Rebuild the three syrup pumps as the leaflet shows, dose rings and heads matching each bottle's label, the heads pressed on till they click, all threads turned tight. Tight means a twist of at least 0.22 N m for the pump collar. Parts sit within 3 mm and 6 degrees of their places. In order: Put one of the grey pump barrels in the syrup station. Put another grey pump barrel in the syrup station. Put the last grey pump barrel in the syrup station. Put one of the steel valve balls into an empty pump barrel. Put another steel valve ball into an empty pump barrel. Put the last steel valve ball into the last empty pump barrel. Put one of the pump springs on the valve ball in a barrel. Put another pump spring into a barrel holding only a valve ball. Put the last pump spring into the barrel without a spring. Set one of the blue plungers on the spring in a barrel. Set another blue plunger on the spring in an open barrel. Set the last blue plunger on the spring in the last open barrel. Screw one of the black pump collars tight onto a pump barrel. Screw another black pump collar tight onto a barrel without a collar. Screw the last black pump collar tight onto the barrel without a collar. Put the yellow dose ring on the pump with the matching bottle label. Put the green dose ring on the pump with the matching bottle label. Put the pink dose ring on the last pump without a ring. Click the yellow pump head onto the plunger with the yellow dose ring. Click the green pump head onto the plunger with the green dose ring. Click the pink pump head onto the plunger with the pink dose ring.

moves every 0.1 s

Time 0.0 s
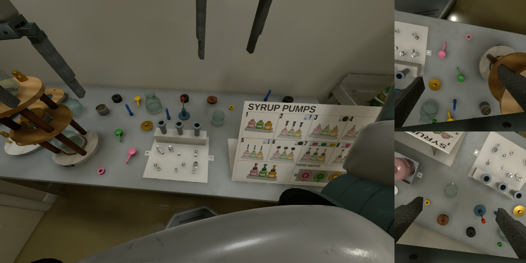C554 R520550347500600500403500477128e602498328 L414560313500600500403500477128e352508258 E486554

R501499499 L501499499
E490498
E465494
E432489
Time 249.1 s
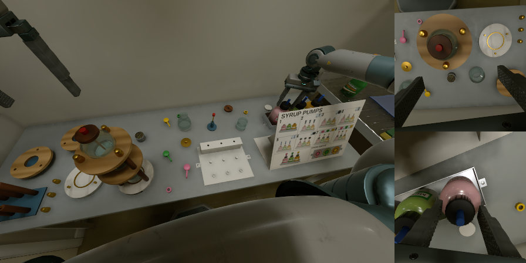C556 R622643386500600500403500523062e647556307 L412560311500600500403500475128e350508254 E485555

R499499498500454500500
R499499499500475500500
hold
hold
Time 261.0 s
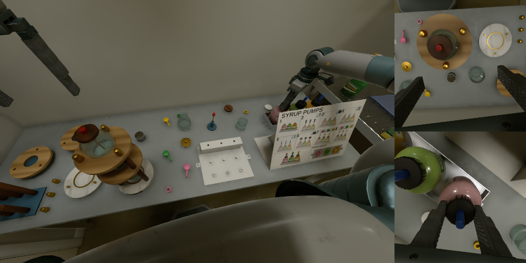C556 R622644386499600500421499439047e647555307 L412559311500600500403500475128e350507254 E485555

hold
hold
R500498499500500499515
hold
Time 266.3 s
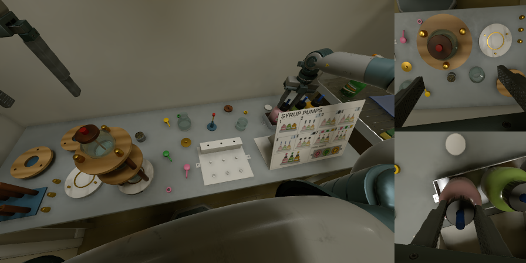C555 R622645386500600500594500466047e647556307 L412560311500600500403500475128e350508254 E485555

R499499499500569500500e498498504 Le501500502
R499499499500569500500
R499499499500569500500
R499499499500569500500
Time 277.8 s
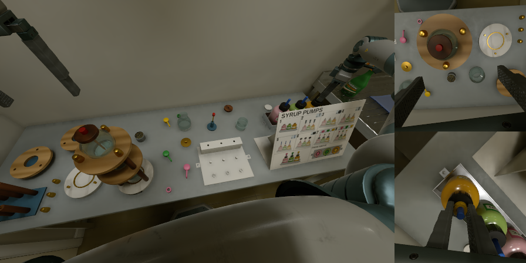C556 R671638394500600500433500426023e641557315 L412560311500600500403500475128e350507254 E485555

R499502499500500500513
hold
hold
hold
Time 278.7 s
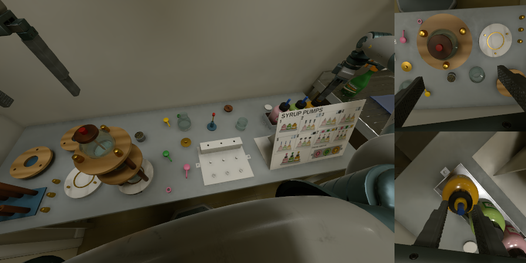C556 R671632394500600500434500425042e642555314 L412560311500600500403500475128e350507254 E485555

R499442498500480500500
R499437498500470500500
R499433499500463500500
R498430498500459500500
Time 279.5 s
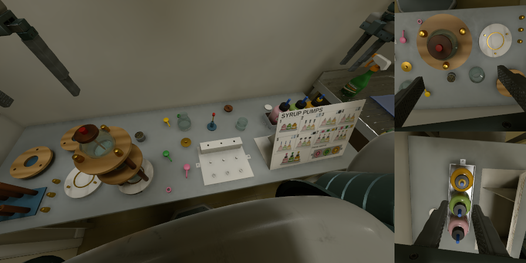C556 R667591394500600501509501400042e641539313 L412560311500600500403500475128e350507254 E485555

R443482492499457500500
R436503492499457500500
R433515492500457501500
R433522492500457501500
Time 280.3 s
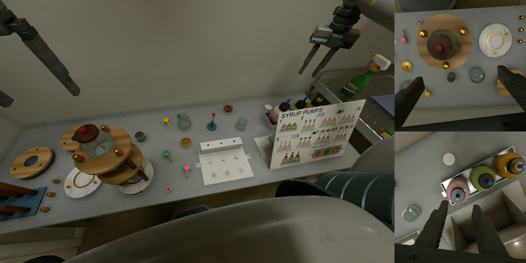C556 R622598390501600500593499462042e645542309 L412560311500600500403500475128e350507254 E485555

R433526493499457501500
R433526493500457501500
R433526493500457501500
R433526492500457501500
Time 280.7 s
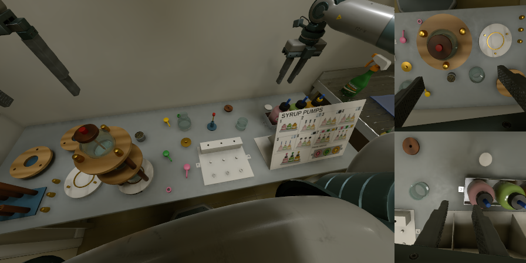C556 R600607389501600501599499513042e642543313 L412559311500600500403500475128e351507254 E485555

R433525492499457501500
R434525492499457501500
R434525493500457501500e474503529
R434525493500456501500e471502530
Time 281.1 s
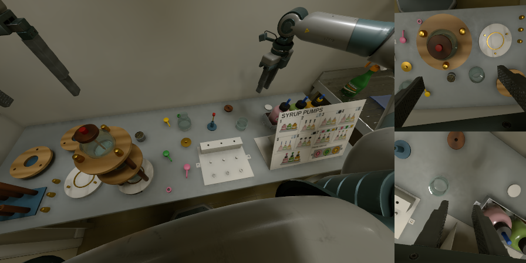C556 R577616387501600500580499560042e635545322 L412560311500600500403500475128e351507254 E485555

R434525493500456501500e468502531
R434525492500457501500
R435525493500457501500
R435525493500457501500
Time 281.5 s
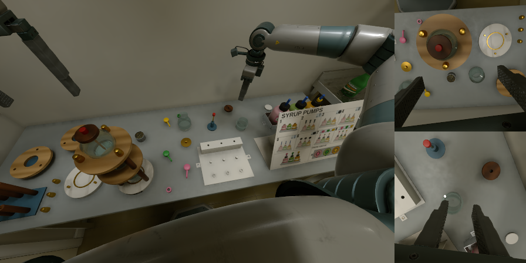C556 R555625385500600500540500592042e624546333 L412560311500600500403500475128e351507254 E485555

R435525493500457501500
R434525494500457500500e452508531
R434525496500457500500
R435525499500457500500
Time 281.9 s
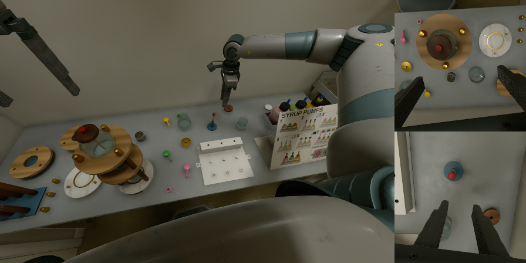C556 R533634384501600500489500599042e609549343 L412559311500600500403500475128e351507254 E485555

R435525502500457501500
R435524506500457501500
R435525508500456501500
R436524512501456501500
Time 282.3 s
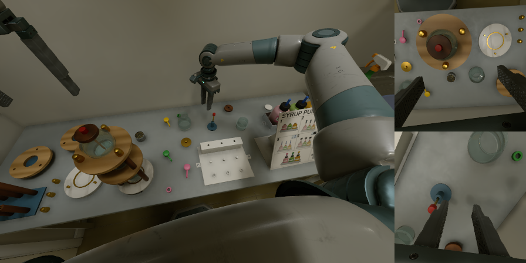C556 R511643386500600499442501581042e589554352 L412559311500600500403500475128e351507254 E485555

R437524515501456501500
R438524517501457500500
R438524518501457500500
R442525517501459500500
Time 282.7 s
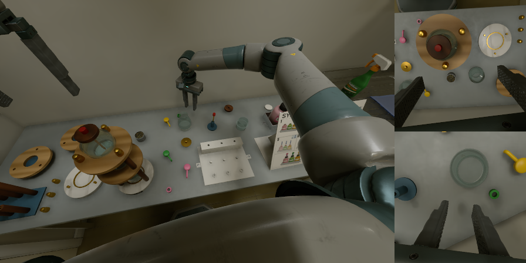C556 R489651392501600499409501542042e566561356 L412559311500600500403500475128e351507254 E485555

R446525516501461501500
R455526514501465501500
R464526511501470501500
R477526507501479500500
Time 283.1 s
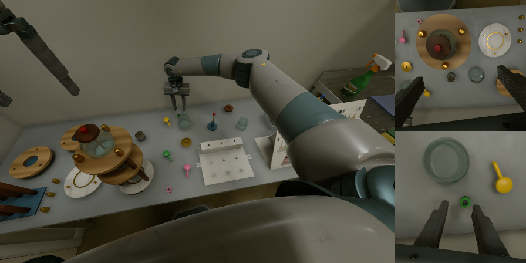C556 R474661397500600499400500503042e546569355 L412559311500600500403500475128e351507254 E485555

R488524504501487500500
R497517502501493500500
hold
hold
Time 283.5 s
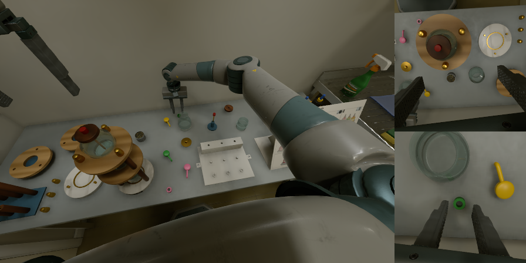C556 R472666398501600500400501494042e540573353 L413559311500600500403500475128e351507254 E485555

hold
hold
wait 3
R503499500
R504499500
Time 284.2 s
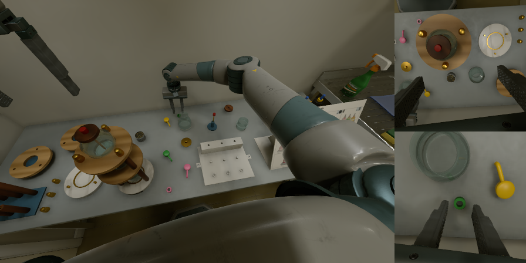C556 R472666398501600500400501494042e541573354 L412559311500600500403500475128e351507254 E485555

hold
hold
hold
R501500499
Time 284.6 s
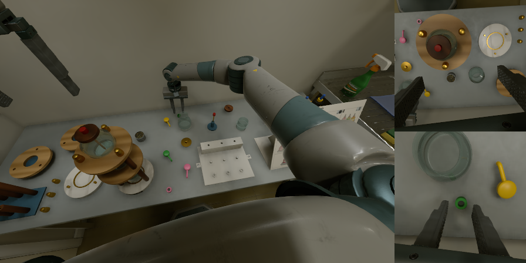C556 R473666398501600500400501494042e541573354 L412559311500600500403500475128e351507254 E485555

R501507499
R500515499
R501519499
R501518499
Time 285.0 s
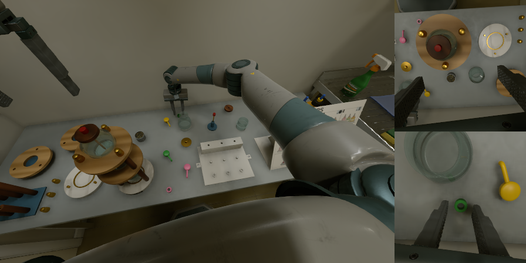C556 R473671398501600500400501494042e540576353 L412559311500600500403500475128e351507254 E485555

R501515498
R501511499
R501507499
hold
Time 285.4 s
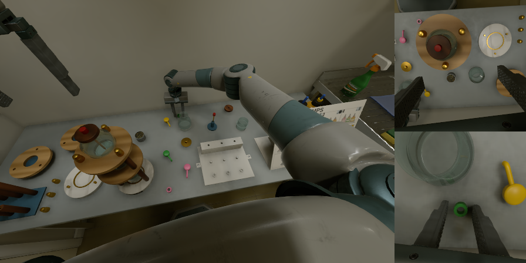C556 R473675398501600500400501494042e539579352 L412559311500600500403500475128e351507254 E485555

hold
hold
R501499499500500501476
hold
hold
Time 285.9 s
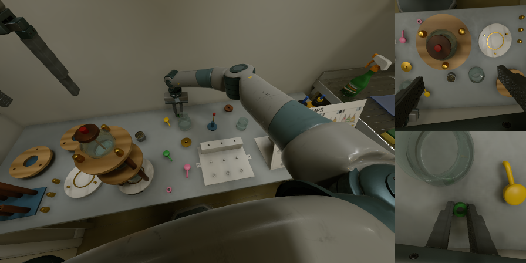C556 R473676398500600500400500494024e539579352 L412559311500600500403500475128e351507254 E485555

hold
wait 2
R506486499
R514474500500501500500
R531466504e531475510
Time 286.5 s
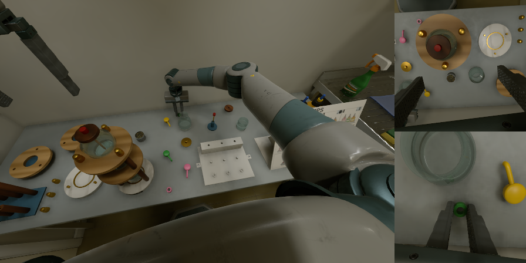C556 R474672398500600500400500495023e542577353 L413559311500600500403500475128e352507254 E485555

R547467506500502500500e543475510
R558471508
R563475508499502500500
R565478509499502500500
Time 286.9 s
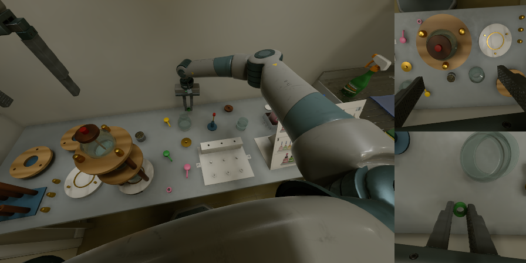C556 R491662401500600501400500497023e559569356 L413560311500600500403500475128e351507254 E485555

R565480509
R565480509500502500500
R565480509500502500500
R566480509
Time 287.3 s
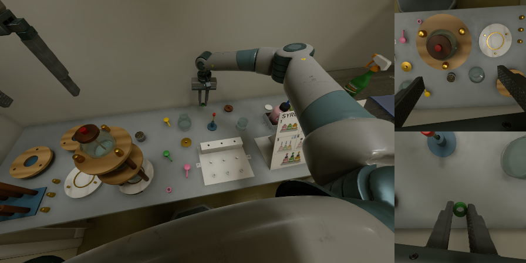C556 R513656404500600501400500499023e578564354 L412560311500600500403500475128e351507254 E485555

R566481508499502500500
R566480509
R565480508500502499500
R565481508500502499500
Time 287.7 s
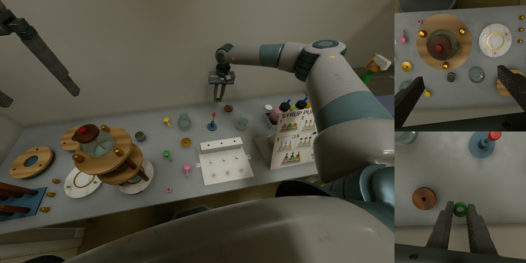C556 R535649407499600500400499501023e595560350 L412560311500600500403500475128e351507254 E485555

R565481506e538488484
R565480504500502500500e537487483
R565480501500502500500
R565479499500502500500
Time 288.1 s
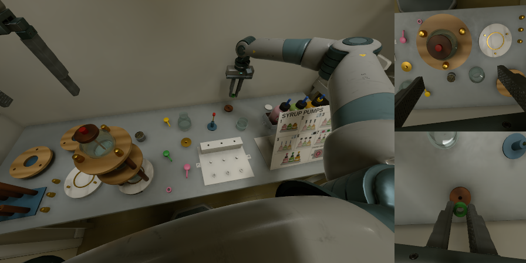C556 R557643409500600500400500503023e609556343 L412560311500600500403500475128e351507254 E485555

R565480496
R565480493500502499500
R565481490500502499500
R564480488500502500500
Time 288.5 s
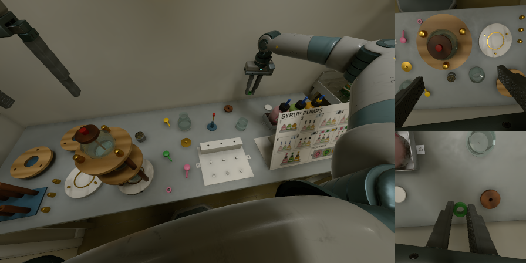C556 R579637408500600500400500505023e622554335 L412560311500600500403500475128e351508254 E485555

R564480487500502500500
R564480487500502500500
R564480487500502499500
R564480487500502499500
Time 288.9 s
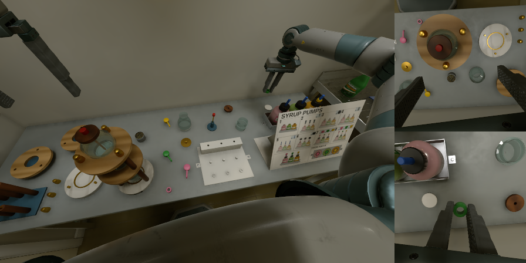C556 R598632404499600500400499507023e633552325 L412560311500600500403500475128e350508254 E485555

R564480487
R564480487500502500500
R564480487500502500500
R564481487500502500500e514494481
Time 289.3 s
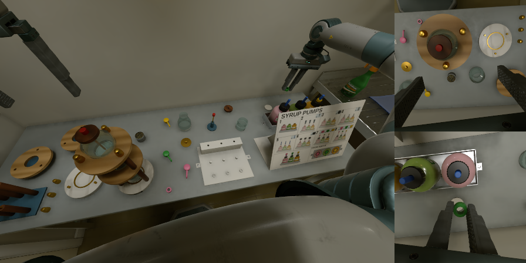C556 R623624399499600500400499510023e641551316 L412560311500600500403500475128e350508254 E485555

R562484487500502499500
R557490487
R549496489
R533507492500501499500
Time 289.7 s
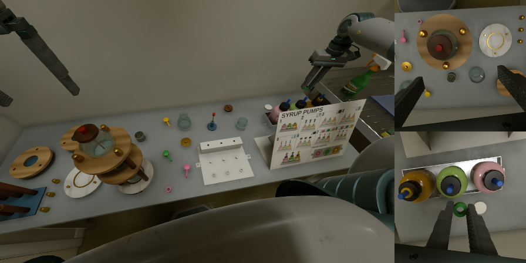C556 R641620396499600500401499511023e645550310 L412559311500600500403500475128e350507254 E485555

R518514495
R506513497
hold
R499501499
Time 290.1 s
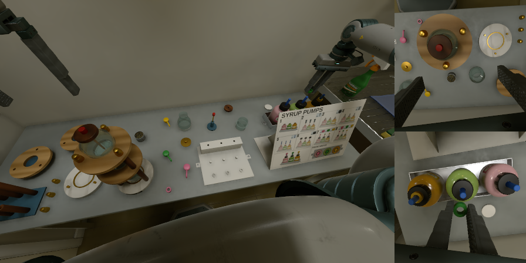C556 R648624395500600500401500512023e646551309 L412559311500600500403500475128e350507254 E485555

hold
hold
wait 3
R497498498
hold
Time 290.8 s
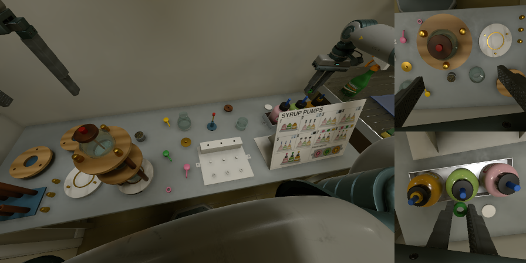C556 R648624395500600500401500512023e646551309 L412559311500600500403500475128e350507254 E485555

R497498498
hold
hold
hold
R499502492
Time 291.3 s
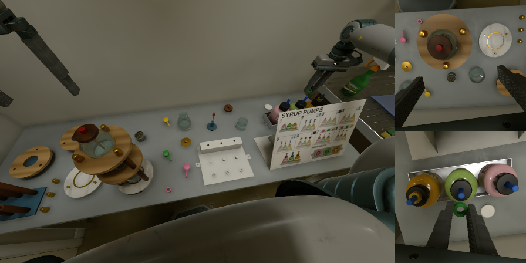C556 R647624395500600500401500512023e646551309 L412559311500600500403500475128e350507254 E485555

R498505485
R498508484
R498509488
R498509494
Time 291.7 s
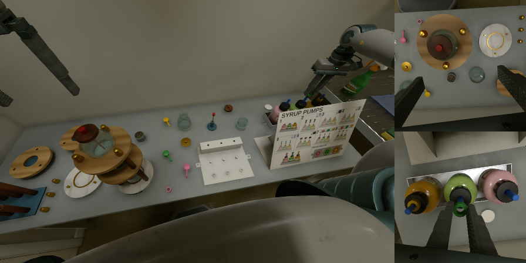C555 R647627391500600500401500512023e648552305 L412559311500600500403500475128e350507254 E485555

R499508497
R499505499
hold
hold
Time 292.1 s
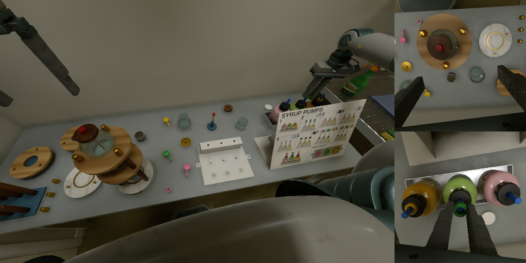C556 R647630390500600500401500512023e648553305 L412559311500600500403500475128e350507254 E485555

hold
hold
hold
R499506499
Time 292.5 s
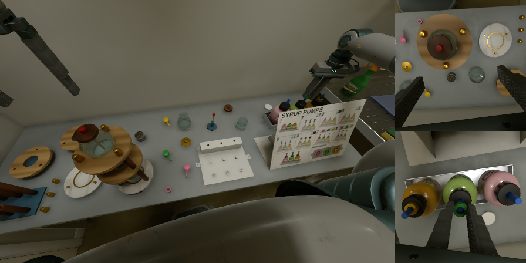C556 R647630390500600500401500512023e648553305 L412559311500600500403500475128e350507254 E485555

R499514499
R499518498
R499517498
R500515499
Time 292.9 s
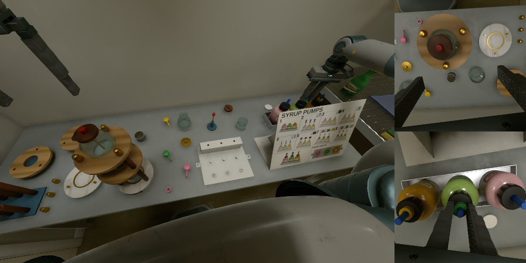C556 R646636390500600500401500512023e648554305 L412559311500600500403500475128e350507254 E485555

R499511499
R499507499
R499502498500500500513
hold
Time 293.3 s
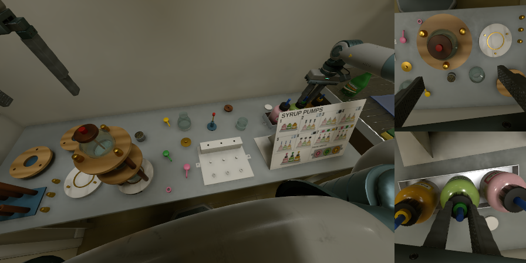C556 R646639390500600500401500512036e648555306 L412559311500600500403500475128e350507254 E485555

hold
R500499499
hold
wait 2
R499480499
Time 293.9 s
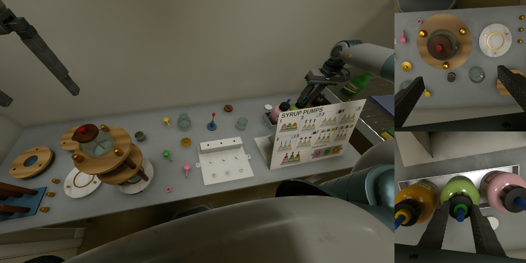C556 R647639390500600500401500512036e648555306 L412559311500600500403500475128e350507254 E485555

R497463498500500500506
R484454493500498500500
R467460487500496500500
R451474482500494500500e504493492
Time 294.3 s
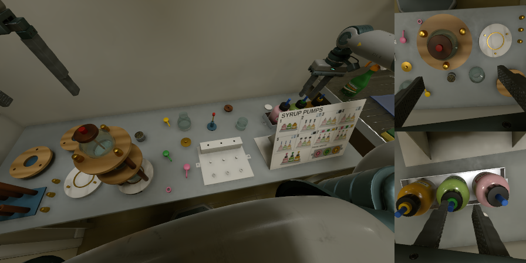C556 R640625388500600500400500509042e649553304 L412559311500600500403500475128e350507254 E485555

R441486479500493500500e502494496
R436495478500492500500
R434500477500492500500
R434502476499492501500
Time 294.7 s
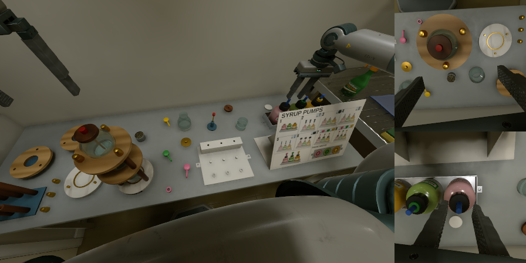C556 R619624381501600501400501500042e650551302 L412559311500600500403500475128e350507254 E485555

R433503476499492501500
R433503476499492501500
R433503476500492501500
R433503476500492501500e486496521
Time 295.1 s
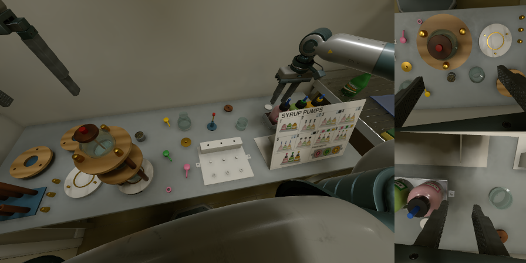C556 R599625375501600501400501492042e648551305 L412559311500600500403500475128e351507254 E485555

R434503476499492501500e483494525
R433503476499492501500
R434503476499492501500
R434504476500492501500
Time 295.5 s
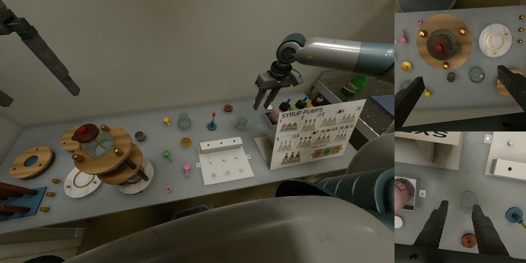C556 R574626367500600500402501482042e643550314 L412559311500600500403500475128e351507254 E485555

R435504475500492501500
R436505473500492500500e467496536
R437506471500492500500
R439507468500492500500
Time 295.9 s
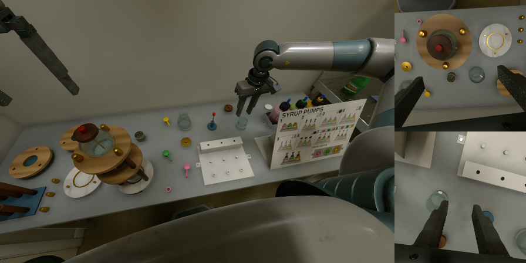C556 R552628358501600501404501472042e632548326 L412559311500600500403500475128e351507254 E485555

R441510465499492501500
R444512461499492501500
R446515459499492501500
R449516456500492501500
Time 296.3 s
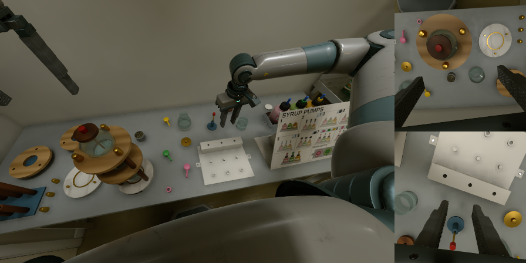C556 R535631347501600500406501465042e618550338 L412559311500600500403500475128e351507254 E485555

R450517455500492501500e449511531
R451518454500492501500e444513529
R452518454500492501500e439515527
R452519453499492500500e435517526
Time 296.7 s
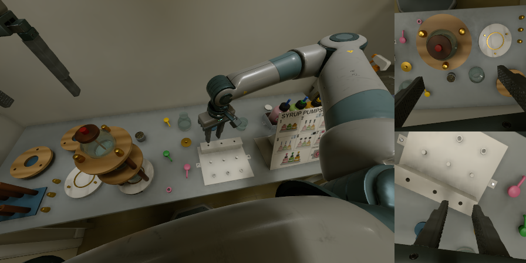C556 R518639332500600501410501456042e600555348 L412560311500600500403500475128e351507254 E485555

R452518453500492500500
R452518453500492500500
R452517454500492501500
R453518453499492501500
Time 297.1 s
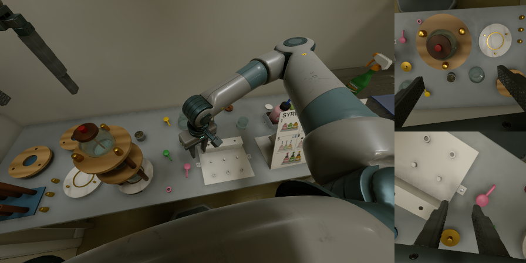C556 R500645315501600501415501447042e575561355 L412558311500600500403500475128e351507254 E485555

R453518453499492501500
R453519453500492501500
R452519454500492501500
R453520454500492501500
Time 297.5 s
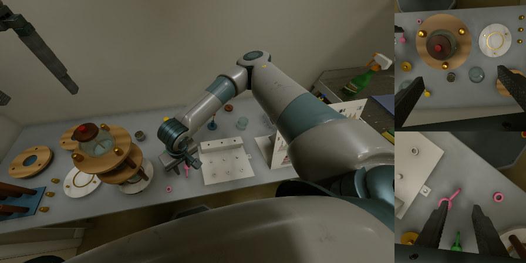C556 R485651301501600500420501440042e548570355 L412558311500600500403500475128e351507254 E485555

R454521456500493501500
R460523461500493500500
R468524468500494501500
R480526479
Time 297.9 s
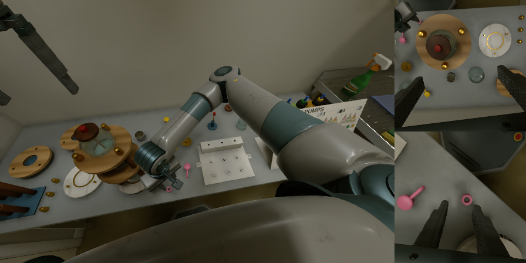C555 R470660287501600500426501433042e527579349 L413558311500600500403500475128e352507254 E485555

R490524488500497501500
R497517496
hold
hold
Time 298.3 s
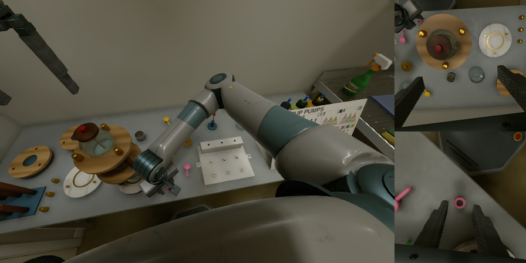C556 R468665285500600500427500431042e523584347 L413558311500600500403500475128e352507254 E485555

R501500499
hold
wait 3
R502499500
R503500500
